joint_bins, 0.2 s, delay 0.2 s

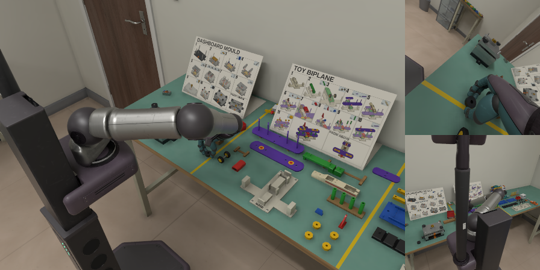R joints 62 80 52 90 -26 50 -103, 469 -81 16, 0 5 -100, -1 100 5, 24, tips 15 26 124, 24 65 126, 6 66 125, -10 41 66, -21 39 59. Torso joints 752. Base. Camera -232 -829 941, 52 58 -63, 69 -72 -8

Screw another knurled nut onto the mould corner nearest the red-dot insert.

128 128 128 128 128 128 128 19 129 138 126 127 128 127 128 125 127 128 128 125 128 128 126 128 128 128 128
